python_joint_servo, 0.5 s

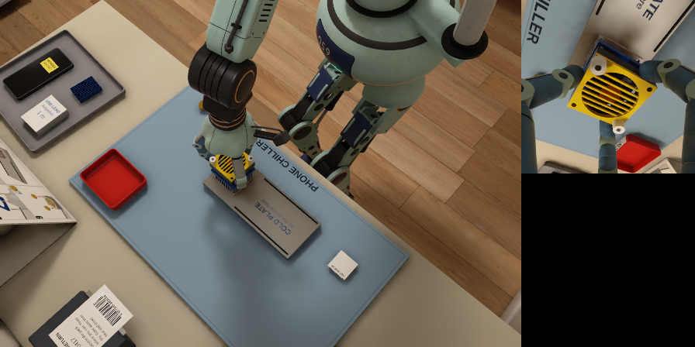R joints -24 27 105 -5 41 11, 432 196 99, 0 0 -100, 96 28 0, 60, tips 0 -33 146, 35 20 146, -36 20 146. Torso joints 275. Base. Camera 602 598 888, -23 -40 -89, -86 51 -1
arm.servo_j([-0.414, 0.477, 1.827, -0.086, 0.715, 0.191])
arm.gripper.move(0.060)
arm.move_thumb(0.000, -0.033, 0.146)
arm.move_index(0.035, 0.020, 0.146)
arm.move_middle(-0.036, 0.020, 0.146)
torso.move(0.275)
base.move(0.000, 0.000, 0.000)

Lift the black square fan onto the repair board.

arm.servo_j([-0.417, 0.435, 1.813, -0.081, 0.772, 0.187])
arm.gripper.move(0.046)
arm.move_thumb(0.000, -0.024, 0.144)
arm.move_index(0.022, 0.013, 0.144)
arm.move_middle(-0.023, 0.013, 0.144)
